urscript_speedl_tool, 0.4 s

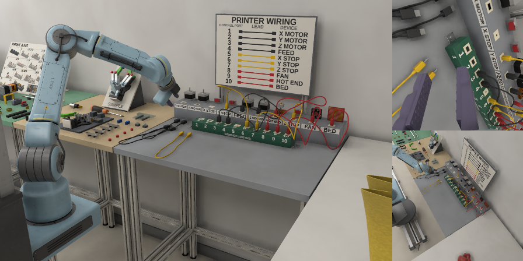R -87 406 1505, 28 70 65, 53 -68 51, 32. Base. Camera 1419, 0 34 94, 100 1 0

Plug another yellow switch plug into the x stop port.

speedl(in_tool([-0.164, -0.056, 0.073, 0.02, 0.11, 1.91]), a=5)
rq_move(143)
set_base([0.000, 0.000, 0.000])
